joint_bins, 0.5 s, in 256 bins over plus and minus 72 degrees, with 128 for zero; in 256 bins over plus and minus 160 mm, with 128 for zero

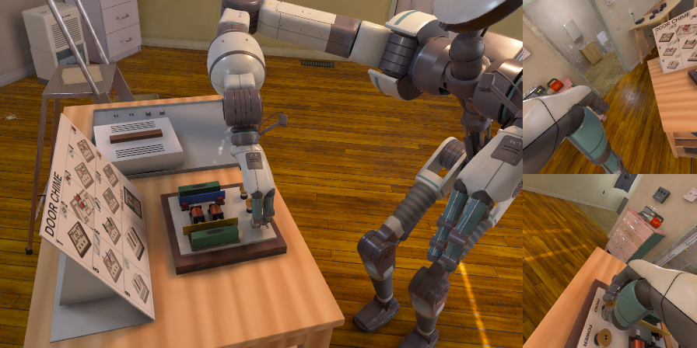R joints 140 56 -113 117 97 -41 -6, 664 -131 64, -1 -1 -100, 45 89 -1, 11, tips 23 42 153, 33 73 154, 8 75 153. L joints 129 70 -66 129 76 -94 61, 616 291 296, 0 0 -100, -100 -9 0, 119, tips 22 14 152, 30 -130 154, 6 -130 154. Torso joints 314. Base. Camera 1180 470 732, -54 -62 -57, -78 63 5

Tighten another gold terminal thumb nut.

130 128 126 138 87 120 196 0 127 127 129 128 128 128 128 128 128 128 128 128 128 128 128 128 255 128 128 128 128 128 128 128 128 128 127 128 128 128
